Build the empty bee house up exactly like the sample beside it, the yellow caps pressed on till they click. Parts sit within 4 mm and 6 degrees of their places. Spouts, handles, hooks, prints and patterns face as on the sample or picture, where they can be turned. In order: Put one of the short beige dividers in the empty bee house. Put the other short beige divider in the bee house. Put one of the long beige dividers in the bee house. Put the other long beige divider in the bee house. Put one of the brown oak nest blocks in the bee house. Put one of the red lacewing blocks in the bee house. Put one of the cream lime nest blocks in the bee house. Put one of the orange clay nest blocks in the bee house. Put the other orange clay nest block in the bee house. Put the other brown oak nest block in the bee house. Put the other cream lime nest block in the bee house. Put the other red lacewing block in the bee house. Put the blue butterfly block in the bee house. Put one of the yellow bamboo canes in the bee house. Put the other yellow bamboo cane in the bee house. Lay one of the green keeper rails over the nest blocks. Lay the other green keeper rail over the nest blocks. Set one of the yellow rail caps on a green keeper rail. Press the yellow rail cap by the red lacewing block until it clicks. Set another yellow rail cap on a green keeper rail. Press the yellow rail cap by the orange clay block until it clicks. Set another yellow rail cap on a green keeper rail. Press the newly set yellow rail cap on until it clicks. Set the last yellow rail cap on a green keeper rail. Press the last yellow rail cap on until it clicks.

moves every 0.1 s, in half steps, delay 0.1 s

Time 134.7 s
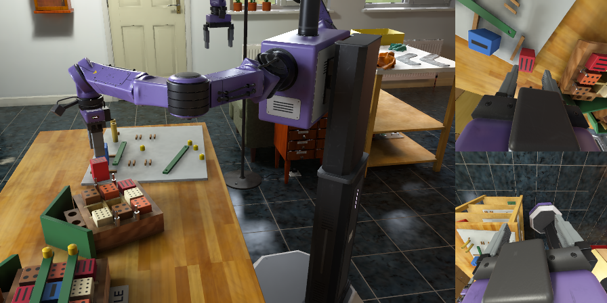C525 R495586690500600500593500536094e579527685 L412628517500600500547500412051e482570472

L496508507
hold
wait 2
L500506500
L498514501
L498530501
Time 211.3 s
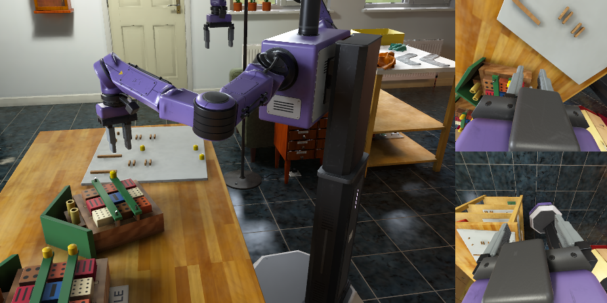C525 R495586690500600500593500536094e579527686 L431623516500600499584501554032e495578463

L505500642502496499500
L506500644502496499500
L504500644502496499500
L503502643502496501500
L504506636502496501500
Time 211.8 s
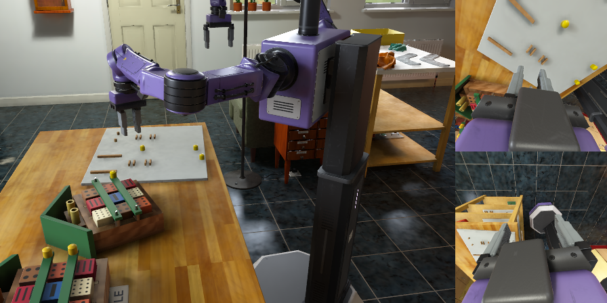C525 R495586690500600500593500536094e579527686 L432623546501600499582500557032e478567476

L503510628502496501500
L504518609
L502526587
L501530554500498500500
L500528529
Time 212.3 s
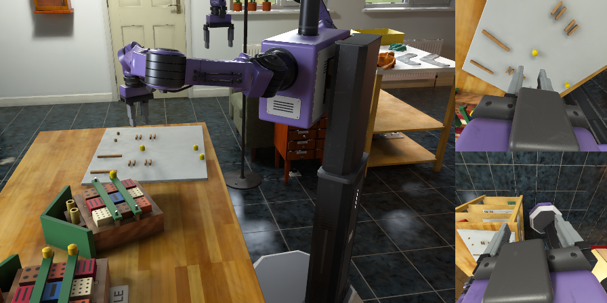C525 R495586690500600500593500536094e579527686 L432627567500600499581500558032e467561492

hold
hold
L500502500502500501500
L500500500
hold
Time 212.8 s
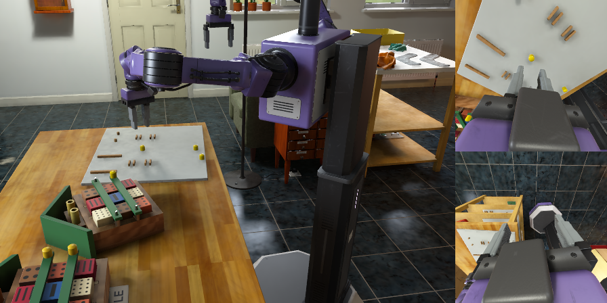C525 R495586690500600500593500536094e579527686 L432629569500600500581500559032e467561493

hold
L500508500
L501520502
L501540502
L499558502e493522506
L498570501e491528511
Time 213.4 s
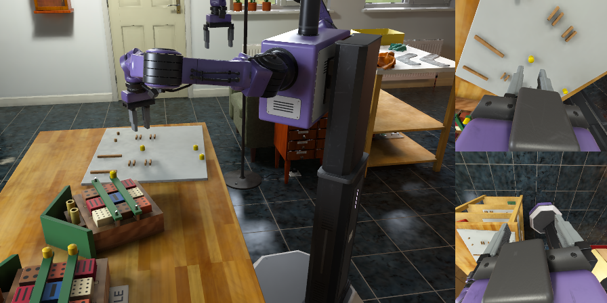C525 R495586690500600500593500536094e579527686 L432633569500600500581500559032e466563494

L498574501e492528509
L500564500e493522510
L500552500e495518506
L502538499
L502526499
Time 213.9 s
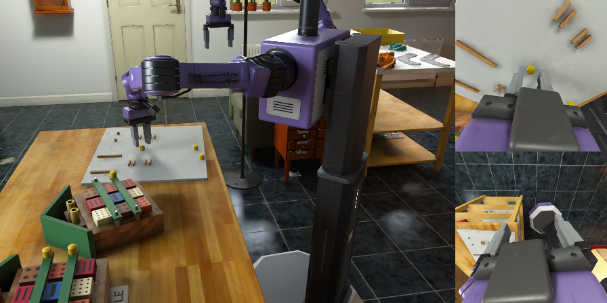C525 R495586690500600500593500536094e579527685 L432647569500600500581500559032e465568496

L500514500
hold
L500502500
L500500500500500500468
hold
